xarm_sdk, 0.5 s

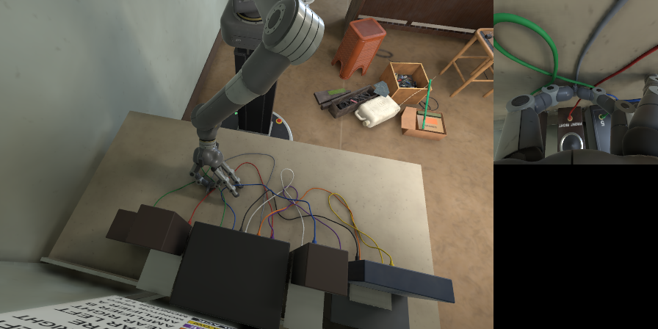R 600 -59 8, 58 8 -81, 3 99 12, 5, tips 0 -17 158, 30 120 160, 0 11 161, -30 122 159. Base. Camera 876 158 863, -42 -10 -90, -22 98 0
arm.set_servo_cartesian([600.3, -58.5, 8.4, 171.8, 34.7, 173.7])
arm.set_gripper_position(26)
arm.move_thumb(0.0, -16.6, 157.7)
arm.move_index(30.3, 120.4, 160.4)
arm.move_middle(0.0, 11.4, 160.7)
arm.move_ring(-30.3, 121.9, 159.4)
base.move(0.0, 0.0, 0.0)

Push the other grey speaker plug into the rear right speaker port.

arm.set_servo_cartesian([607.3, -57.7, 18.6, 171.6, 34.6, 173.6])
arm.set_gripper_position(1)
arm.move_thumb(0.0, -9.2, 154.1)
arm.move_index(30.3, 112.0, 167.3)
arm.move_middle(0.0, -1.6, 153.8)
arm.move_ring(-30.3, 113.8, 165.5)
